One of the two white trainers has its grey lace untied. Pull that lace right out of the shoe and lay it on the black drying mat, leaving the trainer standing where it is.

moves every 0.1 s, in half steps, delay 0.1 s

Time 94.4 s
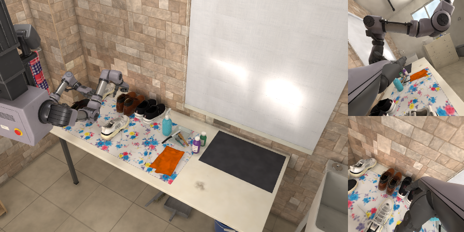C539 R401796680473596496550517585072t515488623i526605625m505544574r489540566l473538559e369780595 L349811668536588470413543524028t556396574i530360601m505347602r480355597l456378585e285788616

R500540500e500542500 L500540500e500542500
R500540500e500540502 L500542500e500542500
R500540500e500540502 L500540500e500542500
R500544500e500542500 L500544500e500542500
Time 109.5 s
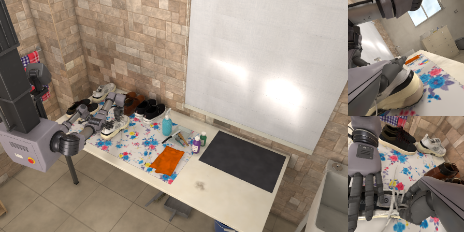C539 R390864685508593465454535582004t515533624i522560626m505543574r489541566l473538559e372811608 L362879663542586472417549526028t555396573i530358598m505347602r480356598l456377585e291840613

Ri499494499 Li498512512l500501499
Ri499493499 Lt492498501l500501500
Ri499494499 Ll500500498
Lr501503503l500500498
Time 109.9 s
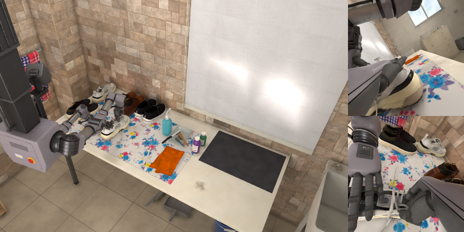C539 R390864685508593465454535582001t515532624i521552625m505543574r489541566l473538559e372811608 L362879663542586472417549526029t555396574i530357597m505347602r480356598l456377585e291840613

Ri500496499 Ll500499497
Ri500497499 Ll500499497
Lr500502503l500498496
Rt501502500i500501500 Ll500499496
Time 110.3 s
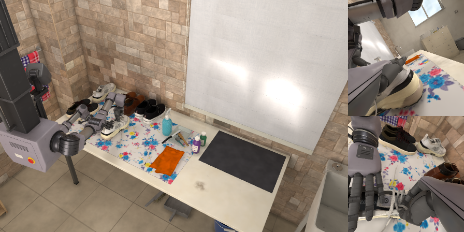C539 R390864685508593465454535582000t515532624i521548625m505543574r489541566l473538559e372811608 L362879663541586471416548526029t555396574i530356597m505347602r480356597l455376583e291840613

Rt501509498i499495498m500500499r500500498l500500499 Lr501503504l500499496
Ri499494498m500500497r500500497l500500497 Ll500498495
Rt501507498i500495498 Ll500501501
Rt501507498i499495498m500500497r500500497 Li498514514l501503506
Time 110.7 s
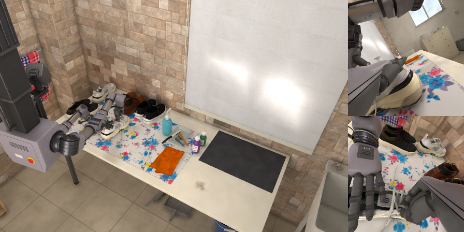C539 R390864685508593465454535582000t514535624i520547624m505544572r489541564l473538557e372811608 L362879663541586470416548525030t555396574i530356596m505347602r480355597l455374578e291840613

Rm500500497r500500497l500500498 Ll501505508
Rm500500497l500500498 Li498515514l501503505
Rm500500497r500500497l500500498 Ll500501501
Ll500501501
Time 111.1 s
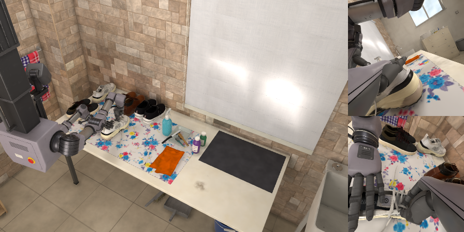C539 R390864685508593465454535582000t514535624i520547624m505544569r489541561l473538555e372811608 L362879663541586470416548525029t555396574i530357597m505347602r480355597l456378584e291840613

Rm500500497r500501498l500501498 Lr501504505
R498504496 Ll500501502
Li498515514
Lr501503504
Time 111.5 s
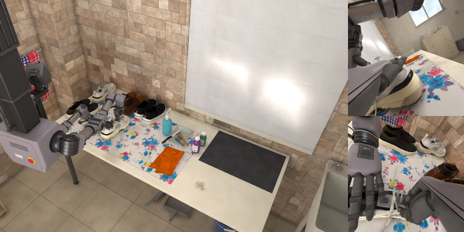C539 R390864684508593465454535582000t514535624i520547624m505544565r488541559l473538553e372811608 L362879663541586470416548525029t555396574i530357597m505347602r480354597l455377584e291840613

Ri500495498m500501500r500501499l500501500 Lr501504504l500501502
Rt502508498i499494498m500501499 Lr501504505l501502503
R498504496i499493497 Lt491497500r501504504
R500502496500502500500t502507498i500495498m500500501 Lr501503503l501504505
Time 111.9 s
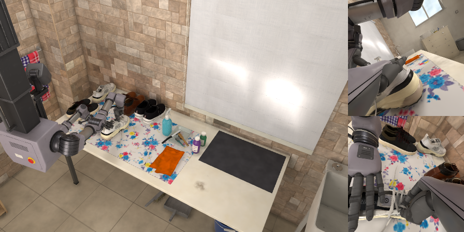C539 R390864684508593465454535582000t514535624i520547624m505544565r488542558l472539553e371811608 L362879663541586471416548525029t555396574i530358597m505347602r480355597l455376583e291840613

R505484494506512503500m500499502r500499501l500500501 Lr501505504l501504505
R511462491510526505500m500499503r500499502l500499502 Lr501504503l501505505
R515448488513534505500t501504499 Lr501503503l501504504
R513448489513536505500t501504499i499495498 Ll501503503
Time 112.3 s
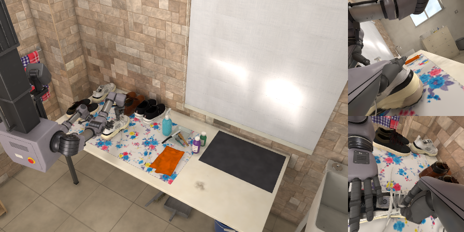C539 R392859684502595469464530589000t514538623i520546624m505544567r488542559l473539554e372816606 L362879663542586471417549526029t556396574i530358598m505347602r480356598l456379586e291840613

R509468491508524503500t502506498m500501499l500500499 Lr501503502l500501500
R505486494t502507498i499491496r500500499 Lr501503502
Rt502509498i499488495l500501499 Lr500502501
Rt502510497i499487494m500500499l500501499 Li498514514r500501500l500502502
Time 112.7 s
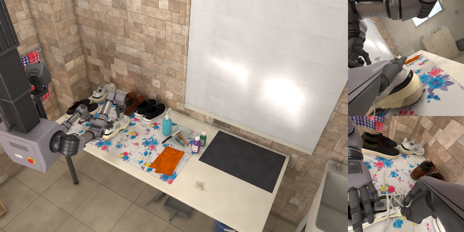C539 R393853683497597474476524594000t514540623i520548625m505544566r488541559l473539553e371822603 L362879663541586470416549525029t555396574i530358598m505347602r480355598l456380586e291840613

Rt502511497i499486494m500500499r500501499 Lr500500499l500501501
Rt502512496i499484492m500500498r500501499l500500499 Lt491498501i498513514r500500498
Rt503513496i499483492r500501498l500500499 Lr500500498
Rt503514495i499482491m500500498 Li498514514r500498496l500500501
Rl500501499 Lr500498495
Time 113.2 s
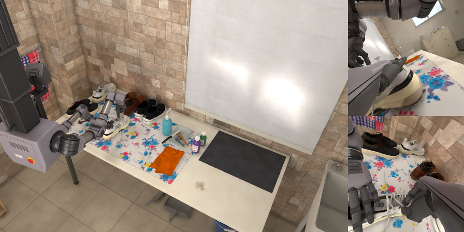C539 R393853683497597474476524594000t513541623i520547625m505544564r488543557l472539552e371822603 L362879663541586470416548525031t555397575i531354594m505347602r480355598l456380587e291840613

Rr500500499l500501499 Li498516516
Rt504514495 Li498517517r500496493l500499500
Rm500501499 Li498518517r500501501
R505498494502506502500 Lt491496499i498518518r500502504
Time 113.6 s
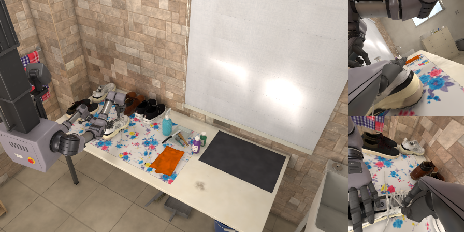C539 R393853683497597474476525594000t513541623i520547624m505544563r488543556l472540551e371822603 L362879663541586470416548525032t555397576i531354594m505347602r480353593l456378586e291840613

R513492489501520506500 Lt492496499r500502504l501502502
R520490486503530508500 Lr500502503l501503503
R522488484503532508500 Lt493498499i498518517
R524490484503532508500 Lt493498499i497519517l500500499
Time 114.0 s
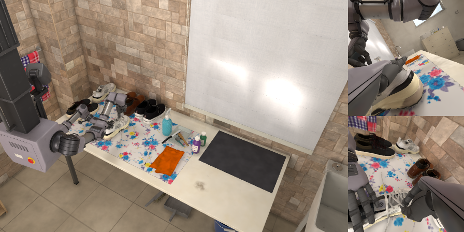C539 R395852682489597477490522597000t513542623i520547624m505545563r488543556l472540551e373826600 L362879663541586470416549525031t556396575i531355594m505347602r480355596l456379586e291840613

R524494484503532506500 Lt492497499i498518516l500499499
R524500484504532502500 Lt491497500i498517516l500499499
R522504484504532500500 Lt494498500i498515513
R524508482504534498500 Lt491497500i498514512
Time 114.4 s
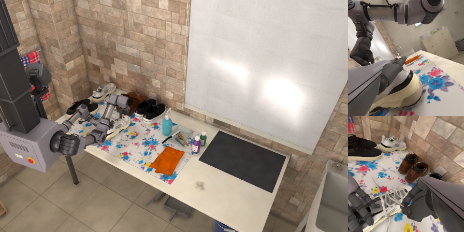C539 R399852679481597482508520598000t512542623i520547625m505545563r488543556l472540551e374829597 L362879662541586470416548525029t555396574i530357597m505347602r480354596l455377584e291840613

R526510483504534498500 Lt492498500i498514512
R520508486502526498500 Li498515513r500502503
Lt493498501
Lt492498501i498514512r500503504l501503504
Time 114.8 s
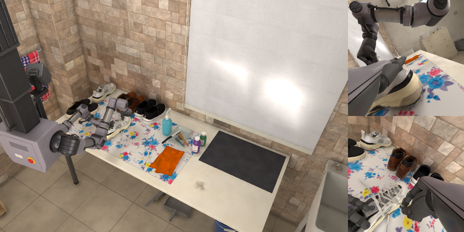C539 R403854677478597489530517594000t512542623i520547625m505545563r488543556l472540551e373835593 L363879662540587470416548526028t554395573i530359598m505347602r480353595l455376582e292839614

R504498496 Lt493498501
Lt495499501i498513512
R502502496502500498500t504510496i499486493m500499501 Li498512512l501504505
R498508496508500497500t503499499i500500499m500499505r500499504l500498503 Lr500504504
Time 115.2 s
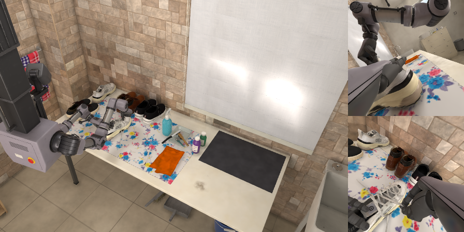C539 R403854677479597490531517593000t512542623i520547625m505545563r488543556l472540551e373835593 L363879663540587470416548526028t555396575i530359598m505347602r480353595l455376582e292839614

R497514494511500495500t503487501i502517502m500498508r500499505l501497506 Lr501504505l501505506
R495516493513500495500t503483502i502521502m500500506r500497507l500499506 Lt495499500r501504505
R492516495510500497500t501485502i502521500m500500506r500498507l500499505 Lt496499500r501505505l501504505
Rm500500505r500499505l500500503 Lr500504504l501504505
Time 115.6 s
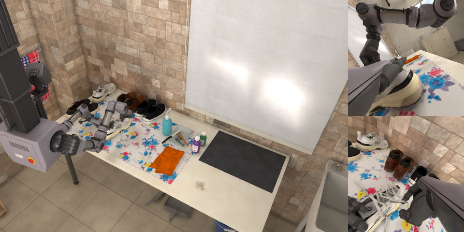C539 R403857677482598499532507594013t515527624i522566626m505544570r489540563l473538558e371840589 L363879663540587470416548526029t555396575i530358598m505347602r480354597l456378585e292839614

R498504500508502499500i501503499 Lt498499499l501504505
R504496504521506496500 Li498512512r501504505
R506490505527510495500i500498501
R506484505525510497500 Lt498499500i498511512l501504504
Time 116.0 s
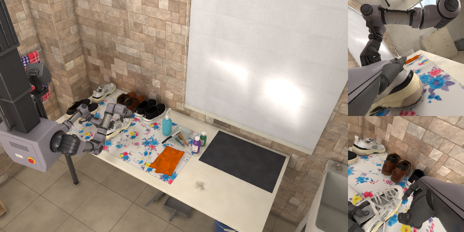C539 R404856679484598511536495593018t515524625i522570625m505544574r489540566l473538559e369843585 L363879663540587470416548526029t555396574i530358598m505347602r480355597l456377585e292839614

R503472506516512500500t500506500 Li498511511
R499462506502514504500i499495500 Li498511511l501504504
R488466503487512511500t500506500i499493500 Lt497499500i498510511
R478482498476512514500t500505500 Lt495499500i498511511
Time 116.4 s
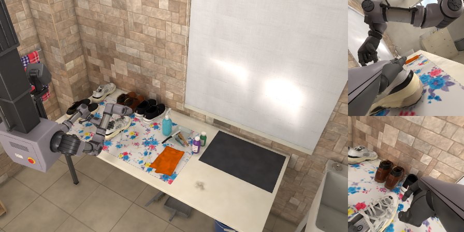C539 R405849680484597517543491590011t515529625i522567626m505544574r489540566l473538559e368843586 L363879663540587470416548526029t556396574i530357597m505347602r480355597l456379586e292839614

R471500491472510515500t500502499i500497499 Li498511512l501503504
R467506486470510515500t501507498i500493498m500500499r500500499l500500499 Li498513513
R475506489474508513500t500501500i500497500m500500499r500500501l500500501 Lt495498500l501503503
R485504492t500504499i499495499r500500499l500499500 Lt496498500i498513513
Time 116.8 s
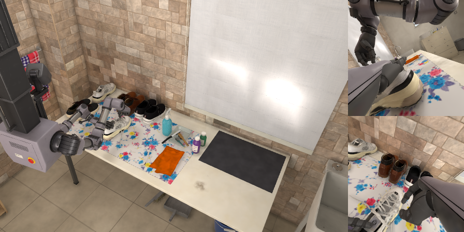C539 R399848679474597500550513586002t515534624i522559625m505544574r489540566l473538559e367836592 L363879663540587470416548526030t555396574i530356597m505347602r480355597l456378586e292839614

Rt500508498i499492497m500500497r500500497l500500498 Lt495498500
Rt500499500i500501500m500500501r500501500l500499500
Rt500496501r500500501l500500501 Li498511511l501502503
Lr501504504
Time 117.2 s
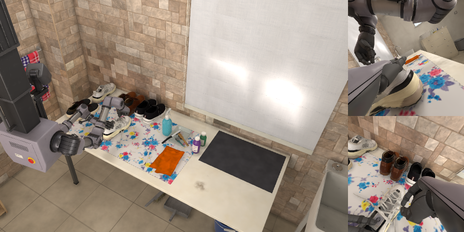C539 R398848678473596497550517585000t515538623i521556624m505543573r489540565l473537559e367835594 L363879663540587470416548526029t555396574i530357597m505347602r480355597l456379586e292839614

R498504498500498500500 Lt495499501
R498504500500486498500
R498506502503474494500 Lr501505504l501503503
R498506504505468494500
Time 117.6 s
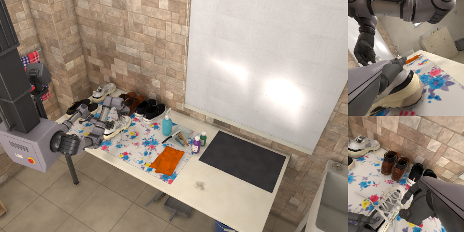C539 R398849679475597495543515589003t515533624i522559625m505544574r489540566l473537560e368834594 L363879663540587470416548526030t555396575i530357597m505347602r480355597l456378586e292839614

R497506506505466494500 Lr501505505
R497504506505466494500 Li498510510r500503503
R495504506505468494500
R496506504505466494500 Lt495498499r501503504
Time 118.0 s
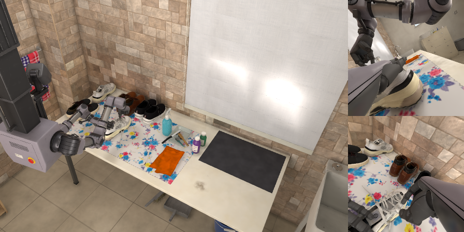C539 R398850681480598493521511597003t515533624i522559625m505544574r489540566l473537560e371833594 L363879663540587470416548526030t555397575i530357597m505347602r480355596l456379586e292839614

R498506504505466494500
R498506504505466494500 Ll501503504
R498506504505470494500 Lr501505506
R496504502502480496500 Lr501506507l501503504
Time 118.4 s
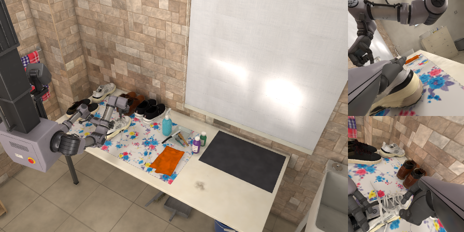C539 R399851682486599492499508600003t515533624i522559625m505544574r489540566l473537560e373832595 L363879663540587470416548526029t555396574i530357597m505347602r480355596l456378585e292839614

Ll501503503
hold
R498504496
Lt495499501i498510510l501502503
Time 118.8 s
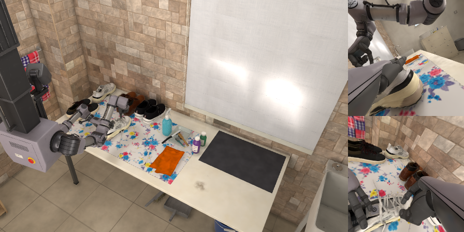C539 R399851682488599492493507600003t515533624i522559625m505544574r489540566l473537560e374831596 L363879663540587470416548526029t555396574i530357597m505347602r480355597l456379586e292839614

Ll501503504
Li498509510l501502504
hold
R496504496 Ll501503503
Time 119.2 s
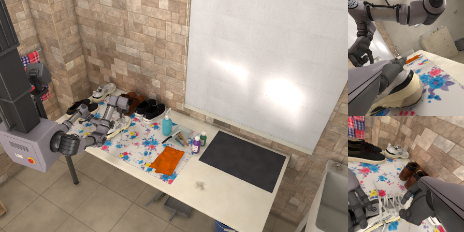C539 R399851682488599492494507600003t515533624i522559625m505544574r489540566l473537560e374831595 L363879663540587471416548526030t555397575i530357597m505347602r480355597l456377585e292839614

R489518493496490500500 Li498509510l501504504
R481532490490480499500 Lt496498500i498510510l501503504
R479540490488478499500 Li498511511
R483542492492484499500 Lt495498499l501502503
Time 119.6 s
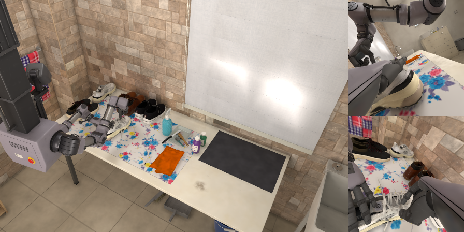C539 R396856681490598486483512598003t515533624i522559625m505544574r489540566l473537560e374831596 L363879663540587471416548526030t556396575i530357597m505347602r480355598l455377584e292839613

R489540493 Lt495499499l501505506
R492538495
R496526498 Lt495498500l501506506
Lt500499500i498508509
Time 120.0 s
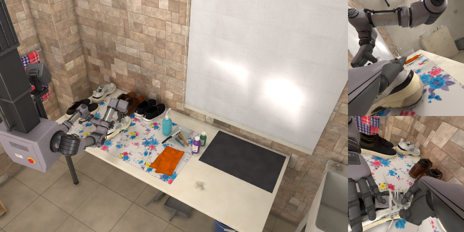C539 R395863681490598484480514597003t515533624i522559625m505544574r489540566l473537560e373832595 L363879663541587471416548526029t555396574i530358598m505347602r480355598l456377585e292840613

Lt500500501
Rt500501500i500502500 Lt495499500i498509509l501502502
Rt500504500 Li498510510
Li498509509
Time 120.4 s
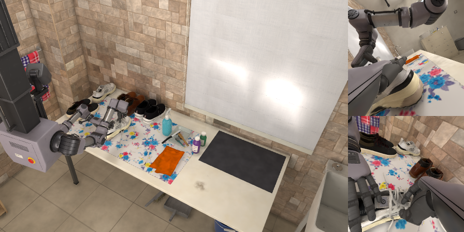C539 R395863681490598484480514597003t515533624i522559625m505544574r489540566l473537560e373832595 L363879663541587471416548526030t556396574i530357597m505347602r480355597l456379586e292840613

Rt500504500 Li498509509
Rt500504500i500502500 Lt495498501
Rt500504500
Rt500504500 Lt495499501r501507507
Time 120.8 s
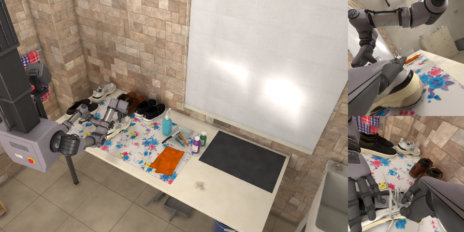C539 R395863681490598484480514597000t515539624i522562625m505544574r489540566l473537560e373832595 L363879663540587471416548526029t556396574i530357597m505347602r480355597l456378585e292840613

Rt500504500i500502500 Lt495499500
Rt500504500
Rt500504500
Rt500504500i500502500
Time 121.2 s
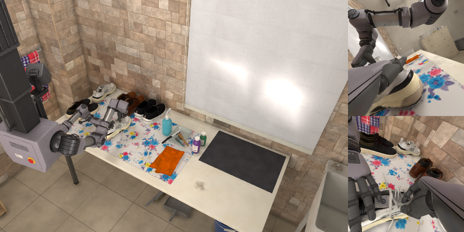C539 R395863681490598484480514597000t515543624i522563625m505544574r489540566l473537560e373832595 L363879663540587471416548526029t555397575i530358597m505347602r480355597l456378585e292840613

Ri500502501 Li498509509
Rt500502499i500497500 Lt496498500
Rt501508497i499490498m500500497r500500498l500500498 Lr501507508
Rt502514494i499483495r500500497l500500497 Li498509510
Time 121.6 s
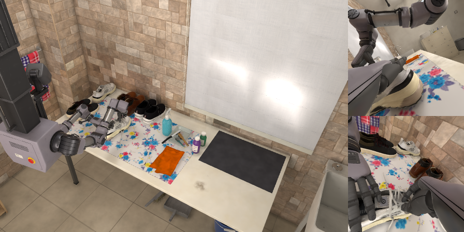C539 R395863681490598484480514597000t515547624i522563625m505544574r489540566l473537560e373832595 L363879663540587471416548526029t556396574i530358597m505347602r480355597l456378585e292840613

Rt502514494i499485495m500500497
Rt501510496i499489496m500500497r500500497l500500497 Li498509510r501508508
Rt501503499i500495498m500500497r500500497 Li498509510
Rt501502500i500496499m500500497l500500498 Li498509510
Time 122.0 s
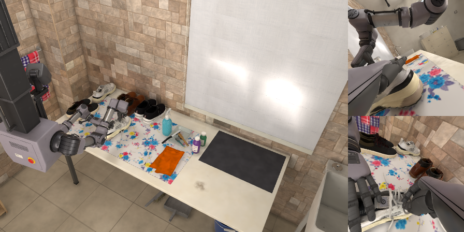C539 R395863681490598484480513597000t515551622i522559625m505544570r489540561l473537556e373832595 L363879663540587471416548526030t556396574i530356596m505347602r480355597l456378586e292840613

Rm500500497r500500497l500500498 Li498509510l501502503
Rm500500497l500501498 Li498509510
R498500496498502500500m500500497r500501497l500501498 Lt494498500i498509510
R507484493496514502500t501504499m500500497 Li498509510
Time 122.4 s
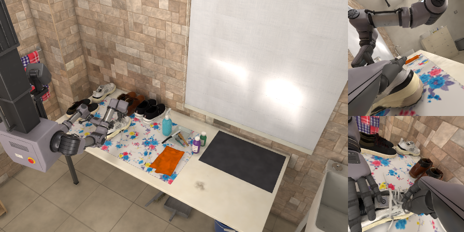C539 R395863681490598484480514597000t515551623i522559625m505544567r489540559l473538554e373832595 L363879663540587471416548526030t556396574i530355595m505347602r480355597l456378585e292839614

R515466490496528502500i500495498m500500497r500501499l500501499
R521454488496536500500r500502499l500501499 Li498510510
R519454488496538500500i500495498m500500499
R513468489496524500500t501506498i499493498m500500499l500501499 Li498511511
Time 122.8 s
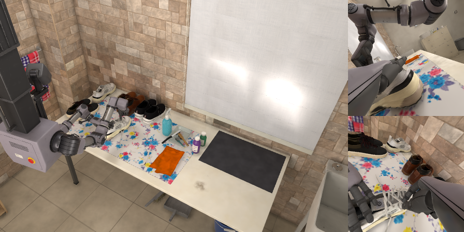C539 R398855679486598484500516599000t515551623i522559625m505544565r488542557l473539552e373832595 L363879663541587471416548526030t556396574i530357597m505347602r480355597l456378585e292840613

R507486495498510500500t501508497i499491497 Li498510510
R500500496m500500498l500501499 Li498510510r501508508
Ri499491497r500500499
Rt501509497 Lt495499500
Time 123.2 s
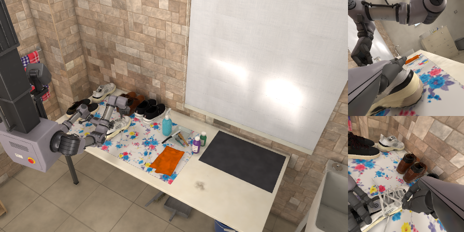C539 R400852679485598484508517598000t515551623i521558625m505545564r488543556l472540551e373831596 L363879663541587471416548526029t556396574i530358597m505347602r480355597l456378585e292840613

Rt502509496i499490496m500500499
Rt502510496
R513504493500508502500i499490496 Lt495498500i498509510l501503503
R538506486501520506500t502511496i499490496 Lt496498500i498509510
R554518482503528506500t502512495i499489496 Li498509509
